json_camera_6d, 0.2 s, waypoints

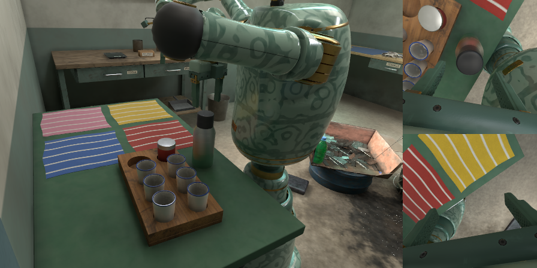R -171 -337 1157, -11 89 44, -11 -45 88, 110. L 17 -103 792, -5 89 46, 75 -27 61, 79. Base. Camera 1297, 6 -89 -45
{"right": {"position": [-0.171, -0.337, 1.157], "rotation": [-0.988, -0.045, -0.150, -0.113, -0.455, 0.883], "gripper": 0.110}, "left": {"position": [0.017, -0.103, 0.792], "rotation": [-0.663, -0.371, 0.650, 0.747, -0.273, 0.607], "gripper": 0.079}, "base": [0.000, 0.000, 0.000]}

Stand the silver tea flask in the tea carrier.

{"right": {"position": [-0.171, -0.337, 1.157], "rotation": [-0.988, -0.045, -0.150, -0.113, -0.455, 0.883], "gripper": 0.110}, "left": {"position": [0.016, -0.098, 0.795], "rotation": [-0.664, -0.371, 0.650, 0.747, -0.273, 0.606], "gripper": 0.079}, "base": [0.000, 0.000, 0.000]}
